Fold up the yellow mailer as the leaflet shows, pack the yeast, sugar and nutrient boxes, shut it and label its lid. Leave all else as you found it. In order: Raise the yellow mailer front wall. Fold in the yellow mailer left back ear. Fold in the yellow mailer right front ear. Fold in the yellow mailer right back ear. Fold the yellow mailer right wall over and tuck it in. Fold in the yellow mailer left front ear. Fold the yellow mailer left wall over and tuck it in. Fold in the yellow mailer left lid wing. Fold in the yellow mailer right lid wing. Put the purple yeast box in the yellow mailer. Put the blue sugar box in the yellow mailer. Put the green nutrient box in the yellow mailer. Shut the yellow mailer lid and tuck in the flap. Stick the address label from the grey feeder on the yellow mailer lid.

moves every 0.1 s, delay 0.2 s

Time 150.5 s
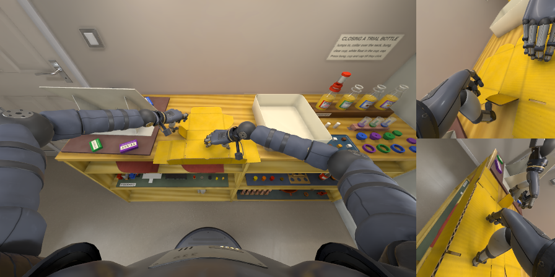C552 R511652354502596527401497516096t512489623i518602625m504601625r487603622l472601604e597590294 L462640381511596526431526432026t519480605i516423607m506456575r490460566l478461560e395560302 E500552

L482521504t495502500
L486529503t494500500
L490530504
L494522503
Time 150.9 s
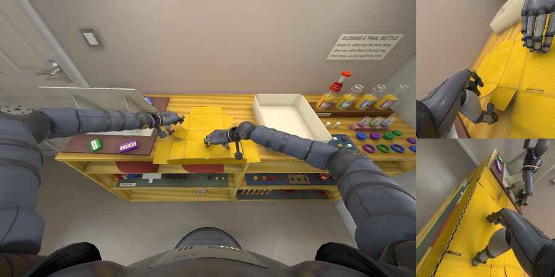C552 R511652354502596527401497516096t512489623i518602625m504601625r487603622l472601604e596590294 L456646381511596526431526432029t519484607i516423607m506456575r490460566l478461560e397559303 E500552

hold
Le501499501
hold
hold
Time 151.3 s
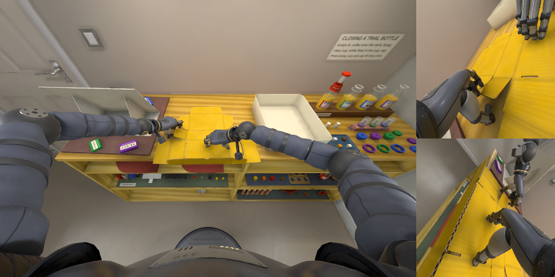C552 R511652354502596527401497516096t512489623i518601625m504601625r487603622l472601604e596590294 L454652380511596526431526432029t516483607i516423607m506456575r490460566l478461560e398561304 E500552

R504520501 L507505505
L512506506
L514505506
L512502506
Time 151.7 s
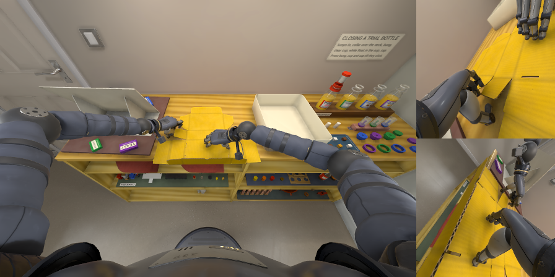C552 R511652354502596527401497516096t512489623i518601625m504601625r487603622l472601604e597590294 L456652381511596526431526432029t516483607i516423607m506456575r490460566l478461560e399563304 E500552

L510496505499501500500
L509491504499502500500
L511490503498505501500
L506492503498507502500e530460519
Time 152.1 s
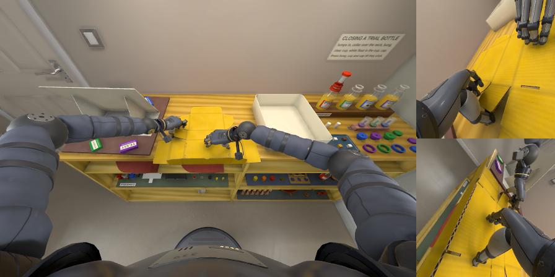C552 R511652354502596527401497516096t512489623i518601625m504601625r487603622l472601604e597590294 L461651382511596526431526433029t516483607i516423607m506456575r490460566l478461560e401562305 E500552

L503489506498508503500e524470513
L506493504496509503500e515484506
L510494504496511503500e515491506
L511497503495513504500e516495506
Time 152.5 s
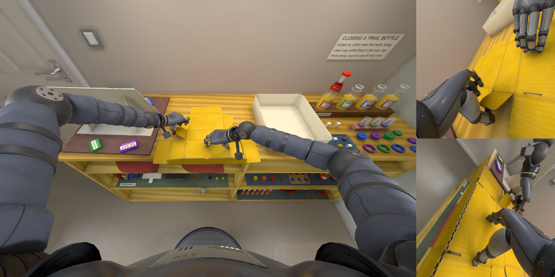C552 R511652354502596527401498516096t512490623i518602625m504601625r487603622l472601604e596590294 L463646382510597523423522440029t516483607i516423607m506456575r490460566l478461560e410549311 E500552

L514497504495515504500e519498507
L515500504494516505500e523501507
L514503503493516505500e524507507
L511504503494514505500i501505500e521509506
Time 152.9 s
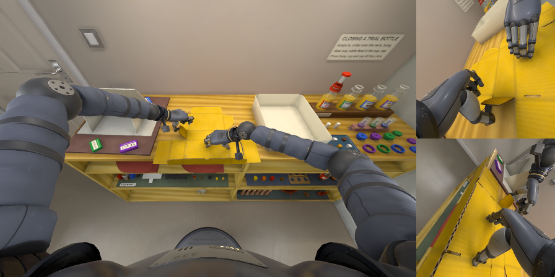C552 R511652354502596527401497516096t512489623i518602625m504601625r487603622l472601604e597590294 L469644382509598515412515455029t516484607i516423607m506456575r490460566l478461560e419549314 E500552

L506504503496509503500e512508504
L501504502498505502500i501505500e504504502
L498504502499503501500i501505500e501503500
Re496506499 L499504503499503501500i500505500e500505500
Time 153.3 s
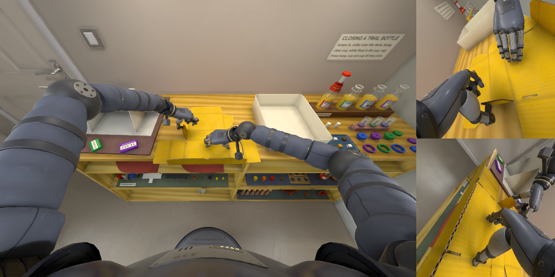C552 R511652354502596527401498516096t512489623i518602625m504601625r487603622l472601604e596590294 L472644381505600507405507471027t516484607i517427607m506456575r490460566l478461560e424551315 E500552

L499504503499503501500i500505500e500506501
L499504503499503501500i500505500e501505501
L499504503499503501500i501505500e501506501
L499504503499503501500i501505500e501506501
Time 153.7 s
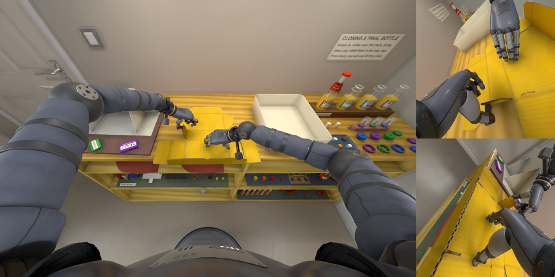C552 R511652354502596527401497516096t512489623i518602625m504601625r487603622l472601604e597590294 L472644381503600506403505475024t516483607i517433607m506456575r490460566l478461560e424553315 E500552

L499504503499503501500i501505500e502503500
L499504503499503501500i500505500e500504499
L499504503499503502500i500505500e501504500
L498504503499503502500i500505500e501504500
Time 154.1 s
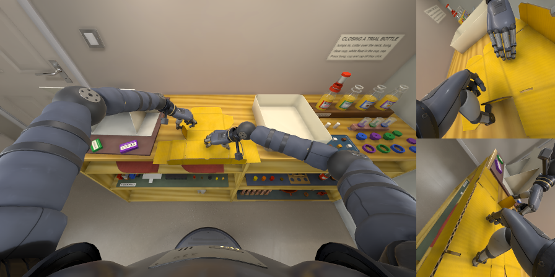C552 R511652354502596527401497516096t512489623i518602625m504601625r487603622l472601604e597591294 L471645381502600505402503479021t516483607i518439608m506456575r490460566l478461560e425555315 E500552

L499504503499503501500i501505500e502504500
L500504503499503501500i501505500e502505500
L500503503i501505500
L500503503499500500500t500498500i500501500
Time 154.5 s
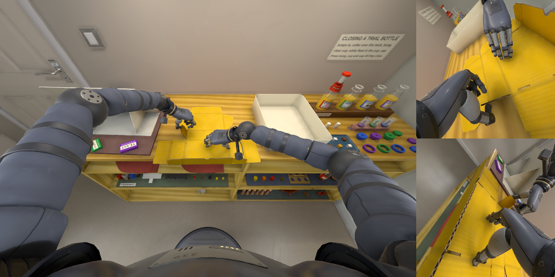C552 R511652354502596527401497516096t512489623i518602625m504601625r487603622l472601604e597590294 L471645380500600504401501484018t516483607i519444608m506456574r490460566l478461560e425557315 E500552

Lt500492498i500505496m500500498r500500498l501500498
Lt501484497i502510492m500500497r500500497l501500497
Lt502479494i504516488m500500497r500500497
Li503511492m500500497r500500497l501500497
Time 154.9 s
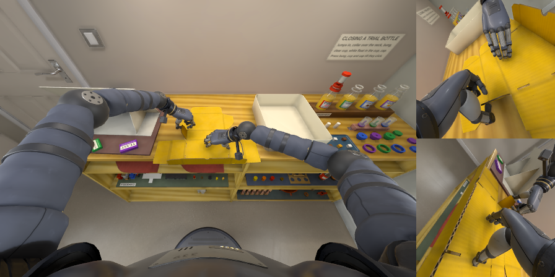C552 R511652354502596527401497516096t512489623i518602625m504601625r487603622l472601604e597590294 L471645380500600504401500484011t516479606i519449606m506456573r490460565l479461559e425557315 E500552

Lt503482492i503514492m500500497r500500497
Lt503481491m500500497r500500497l501500498
Li504516489m500500497r500500497l500500498
Lt503483488m500500497l500500498
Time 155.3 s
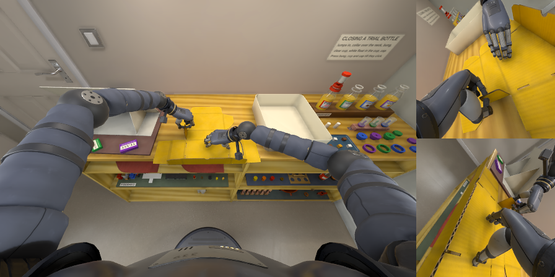C552 R511652354502596527401497516096t512489623i518602625m504601625r487603622l472601604e597590294 L471644381500600504401500484000t517468607i520454604m507456569r490460562l479461556e425557316 E500552

Li504517487m500500497r500499497l500500498
hold
L499505502500500500500t503486489i504515488m500500497l500499498
L500502498503501501500t502489491i503514490r500499498e486492496
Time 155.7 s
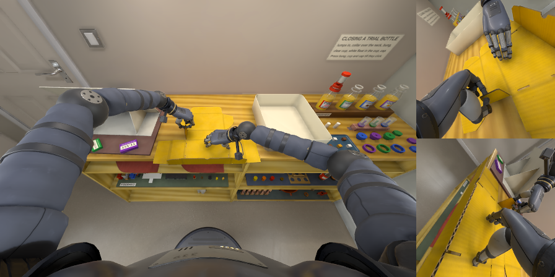C552 R511652354502596527401498516096t512489623i518602625m504601625r487603622l472601604e596590294 L471644380500600504401500485000t516467608i520453605m507456566r490460558l479461553e425556316 E500552

R504521501 L501498492505501501500t502490492i503513491m500499498e478486495
L501496488506501501500t502492492i503512491r499499499l500499499e476485494
R504522500 L502498486506501501500t502492493i503511492r499498499e478487493
L502500485507502501500t502493493l500499499e477491492
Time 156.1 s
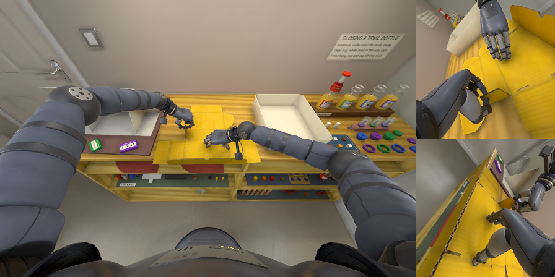C552 R511652354502596527401497516096t512489623i519602625m504601625r487603622l472601604e596590294 L471643378499600509401500485000t516467608i520453606m507456563r490459557l479460552e420553314 E500552

L503501484507502501500t502494494
L503503483506501501500
L502505483504501501500
L502507483503502500500
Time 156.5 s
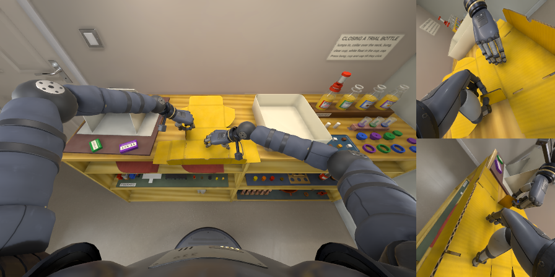C552 R511652354502596527401497516096t512489623i518602625m504601625r487603622l472601604e596590294 L472641373498598520401500488000t516467608i520453606m507455563r490457556l478459551e412548311 E500552

L502508487t503495495i503511491
L501507493500501500500t502495495
hold
hold
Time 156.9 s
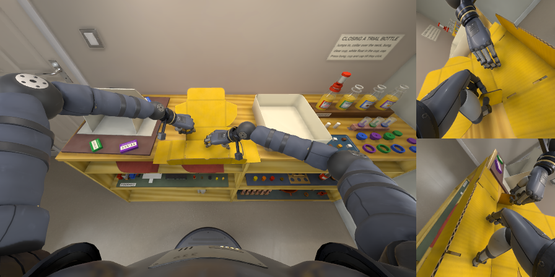C552 R511652354502596527401497516096t511489623i518602625m504601625r487603622l472601604e597591294 L473640367498596527401501489000t517467607i520453607m507455563r490457556l478459551e408544310 E500552

hold
L501508496t501493494i503513488
L502510490500501500500t501491493i504515486
L502511487
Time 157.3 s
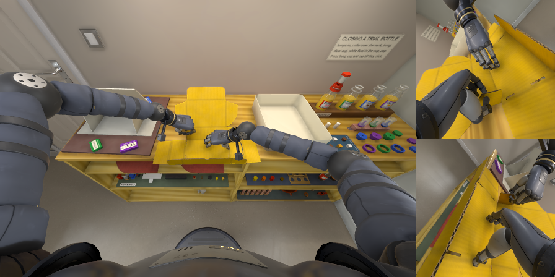C552 R511652354502596527401497516096t511489623i518602625m504601625r487603622l472601604e597591294 L473640366497596527401500489000t517467607i520453607m507455563r490457556l478459551e408544310 E500552

L501512487500502500500i504515487
L502513488501502500500
L502514488501502500500
L501514489500502500500
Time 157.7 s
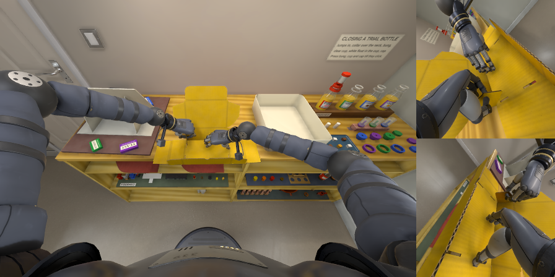C552 R511652354502596527401497516096t511489623i518602625m504601625r487603622l472601604e597591294 L474642360498595530400500491000t517467607i520452607m507455563r490457556l478459551e407543309 E500552

L501514490500502500500
L501511494
Lt501491494i504516485
hold
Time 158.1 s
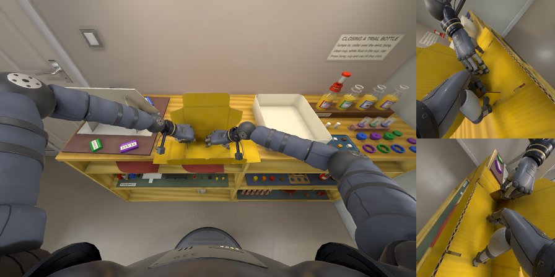C552 R511652354502596527401497516096t511489623i518602625m504601625r487603622l472601604e597591294 L474646356498595532400500493000t517467607i520452607m507455563r490457556l478459551e406544309 E500552

hold
L501508502t501487491i505519480
R504518500 L501512502t502486491i506520479
R503503498 L500515503
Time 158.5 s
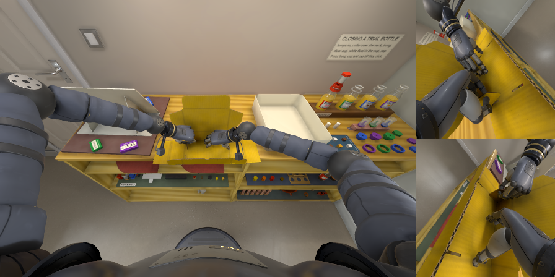C552 R511652354502596527401497516096t511489623i518602625m504601625r487603622l472601604e597591294 L474646356498595531400500493000t517467607i520452607m507455563r490457556l478459551e406544309 E500552

R502484496 L500517504i505519480
R500466496499501499500 L499516503t501483488i504517487
R501457495500502500500t501500500m500501500e511480504
R505465490498507501500
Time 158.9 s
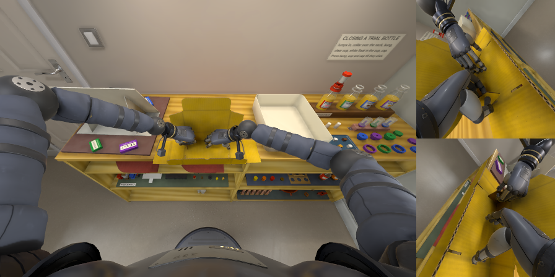C552 R512645351504596526401499516095t514492624i521602625m504602625r487603622l472601604e599587294 L474648356498595531400500492000t520468608i520453603m507455562r490457556l478459551e406545308 E500552

R507477489498509501500
R505491495498506501500
hold
R500503503
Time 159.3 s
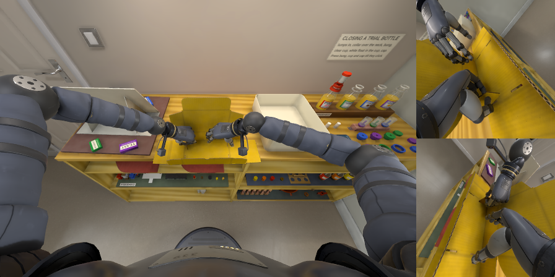C552 R514633347505597524403498525095t515492624i521602625m504602625r487603622l472601604e604583293 L474647356497595531400500492000t520468608i520453603m507455563r490457556l478459551e407545309 E500552

hold
R500502503 L500502503500500500500
hold
L500503503
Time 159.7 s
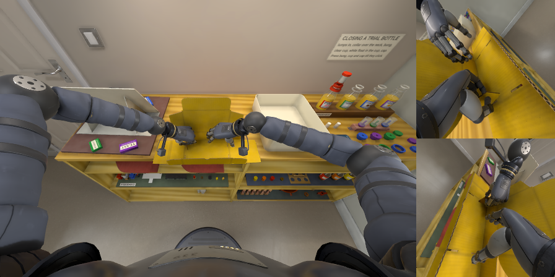C552 R514634347505597524403498526095t515492624i521602625m504602625r487603622l472601604e604583292 L474647355497595531400499492000t520468608i520454604m507455563r490457556l478459551e407544308 E500552

hold
hold
R501499498500501500500 L498509500
R504498495500504501500t500505500i500497500m500496500r500496500l500497502 L498513499499501499500
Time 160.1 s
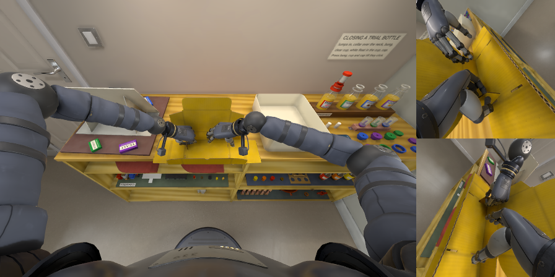C552 R514634346505597524403498526095t515492624i521602625m504602625r487603622l472601604e604582292 L474647355497595531400500492000t520467608i520454605m507455563r490457556l478459551e407544308 E500552

R513498483498515503500t500513500i500489500m500488500r500489500l500491504 L497514499
R523498472496525504500i500489500r500489500l500491504 L497514499499501500500
R529500464495531505500t500509500i500490500m500489500r500489500l500492503
R531501463495533506500t500505500i500499500m500498500l500495502
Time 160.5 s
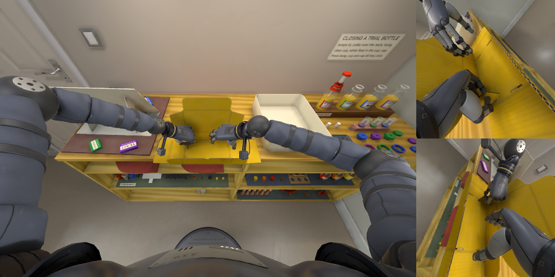C552 R519632339506598520411496544074t515503624i521592626m504593625r488593622l472594607e610584285 L474647356498595531400500493000t520467608i520453604m507455563r490457556l478459551e406545308 E500552

R531502463494534507500t501519499i500491500m500494499
R531502463494534506500t500503500i500501500m500499500
R531503463494533506500t501512499i500494500m500495500
R530506465495531506500t500491500i500501499m500500501
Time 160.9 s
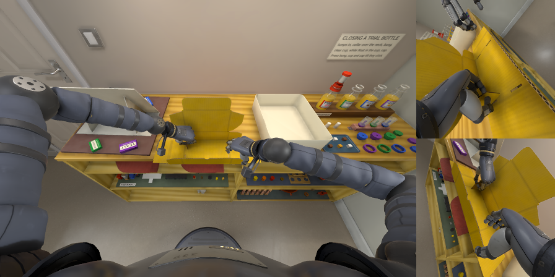C552 R531632324504599512438493578057t515515624i521586626m504587625r488587622l472590609e618586273 L474647356498595531400500493000t520467608i520453604m507455563r490457556l478459551e406545308 E500552

R524514474497525505500
R517524485500518503500m500501500
R510535498503510502500
R505539506505504502500e499509488
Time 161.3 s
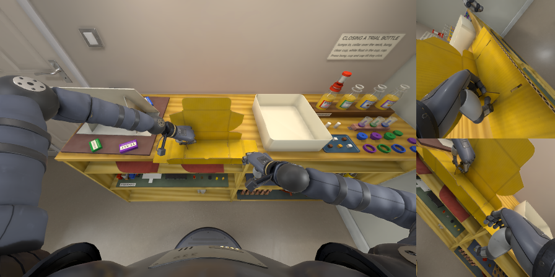C552 R543637310499600507477493597063t515508624i521586625m504586626r488587622l472589609e626587256 L474647356498595531400500493000t520467608i520453604m507455563r490457556l478459551e406545308 E500552

R501527506503500501500
R500511503
hold
hold
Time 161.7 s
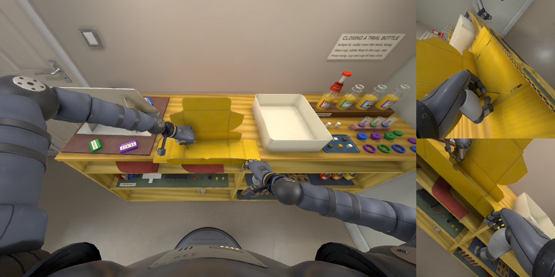C552 R544648311497599512480488597064t515507624i521586625m504586625r488587622l472589609e625590253 L474647356498595531400500493000t520467608i520453604m507455563r490457556l478459551e406545308 E500552

hold
hold
R499501504
R499501505
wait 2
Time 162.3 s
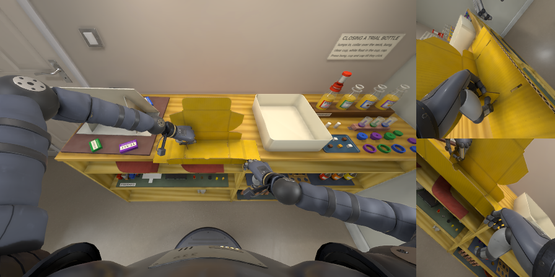C552 R544648311497599512480488597064t515507624i521586625m504586625r488587622l472589609e625590253 L474647356498595531400500493000t520467608i520453604m507455563r490457556l478459551e406545308 E500552

R500501504
R501500511 L498515499
R503500519500499500500 L498516499
R504501521500493500500 L498517499
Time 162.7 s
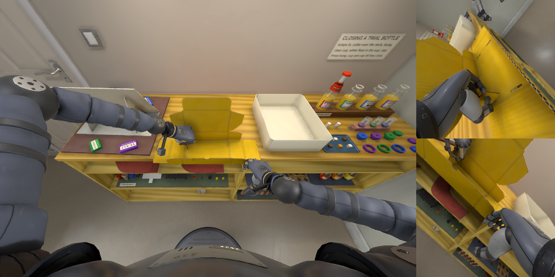C552 R544648313497599512480488597064t515507624i521586625m504586625r488587622l472589609e625590254 L474647356498595531400500493000t520467608i520453604m507455563r490457556l478459551e406545308 E500552

R505501519500487500500
R506500517499483500500 L498518499
R506500517499482500500
R505500519500481500500
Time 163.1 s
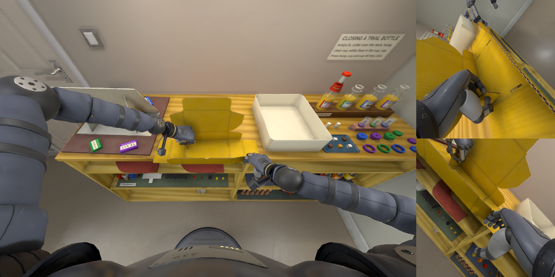C552 R547648320496599511464488593064t515507624i521586625m504586625r488587622l472589609e627585256 L474647357498595532400500493000t520467607i520453604m507455562r490457556l478459551e406546309 E500552

R503500520500482500500i500501501m500501500
R500500521499485500500
R496500521499490500500
R490500518499499499500
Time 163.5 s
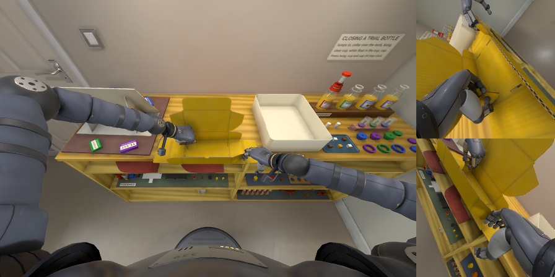C552 R548647326493599510444488582064t515507624i521586626m504586625r488587622l472589609e629580258 L474647357498595532400500493000t520467607i520453604m507455562r490457556l478459551e407546309 E500552

R485500513498508498500
R482500509497514498500i500502499
R482500506497518499500
R483500504497519499500e482520514
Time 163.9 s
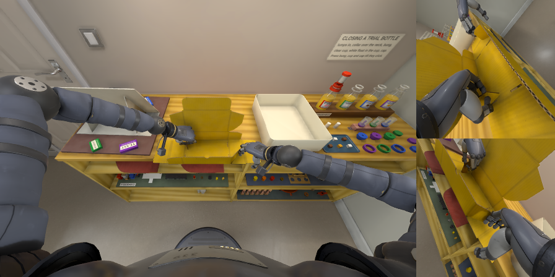C552 R544647332495600508445490583064t515507624i521586626m504587625r488587622l472589609e625582264 L474647357497595532400500493000t520467607i520453604m507455562r490457556l478459551e407545309 E500552

R483500504497519499500
R481499505497518499500
R480499504496518499500
R479498504496518499500i500501500
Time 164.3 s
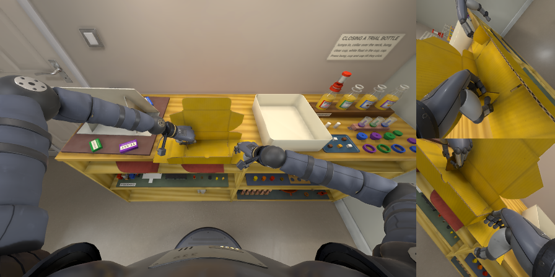C552 R537646333498600505470494595065t515507624i521587625m504587625r488587622l472589609e618590270 L474647357497595532400500493000t520467607i520453604m507455562r490457556l478459551e407545309 E500552

R481499504496517499500
R487500503498511499500
R495501503499504499500
hold
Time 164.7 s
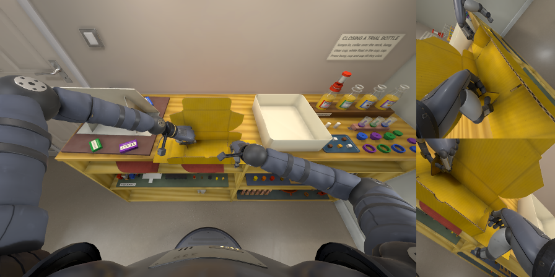C552 R529644333500600501496499600065t515507624i521587625m504587625r488587622l472589609e605600278 L474647357498595532400500493000t520467607i520453604m507455562r490457556l478459551e407545309 E500552

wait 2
Ri500500501
hold
R500503504
Ri500499500
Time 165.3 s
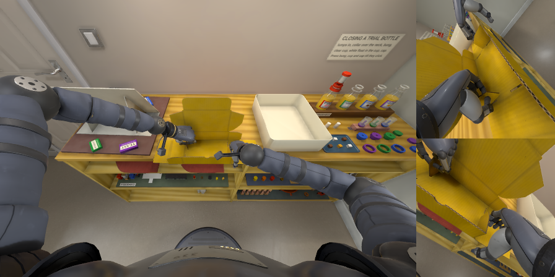C552 R528644333500600501496499600065t515507624i521588626m504587625r488587622l472589609e605600278 L474647357497595532400500493000t520467607i520453604m507455562r490457556l478459551e407545309 E500552

hold
Ri501499499
hold
R496502502499502500500t500506500i500496500m500495500r500495500l500497500
R489501503499507500500i500495500
R485501503500509500500i500495500m500495500r500495500l500497500
